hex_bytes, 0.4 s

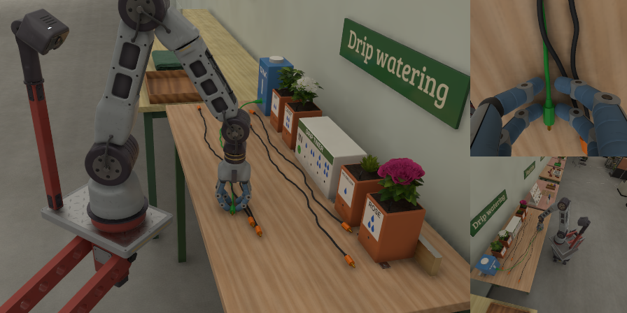R 21 762 1133, 0 100 3, 100 0 -2, 12, tips 18 -12 147, 18 15 147, -18 15 147, -18 -15 147. Base. Camera 777, 2 47 88, 100 -4 0

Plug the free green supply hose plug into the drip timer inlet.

800800800800800800FFF8008538008007AB8018008318028007EA802800800800
